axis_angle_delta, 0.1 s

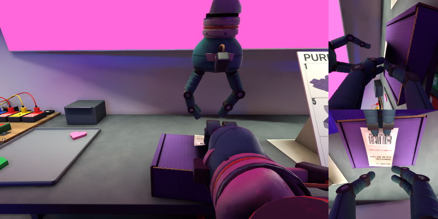R 537 -101 141, 17 -2 -98, 13 99 0, 36, tips 0 -27 146, 12 26 147, -12 26 147. L 446 -88 106, 95 -14 -28, -28 3 -96, 0, tips 0 8 145, 12 -4 146, -12 -5 146. Base. Head 0 17. Camera 201 0 247, 96 0 -30, 0 -100 0

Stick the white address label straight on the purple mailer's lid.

right position: 0.0 0.0 0.0; rotation: 0.16 0.93 0.34 0.1; thumb: 0.0 0.0 0.0; index: 0.0 0.0 0.0; middle: 0.0 0.0 0.0
left position: 0.0 0.0 -0.1; rotation: 0.43 0.90 0.08 0.4; thumb: 0.0 -1.0 -0.4; index: 0.0 0.8 -0.4; middle: 0.0 0.7 -0.3
